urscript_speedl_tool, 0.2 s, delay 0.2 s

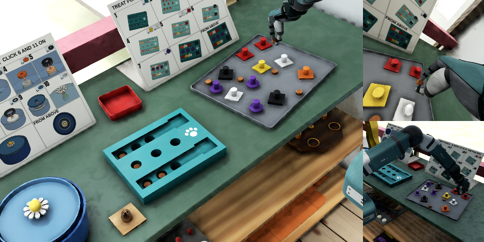R 231 897 1324, -7 100 -1, -22 0 97, 8, tips 15 30 124, 15 63 125, 6 44 71. Camera 1785, -6 68 73, 100 9 0

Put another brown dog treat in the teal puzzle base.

speedl(in_tool([0.206, -0.129, 0.014, 0.04, 0.00, -0.29]), a=5)
rq_move(242)
set_thumb([0.000, 0.000, 0.000])
set_index([0.000, 0.000, 0.000])
set_middle([0.000, 0.000, 0.000])
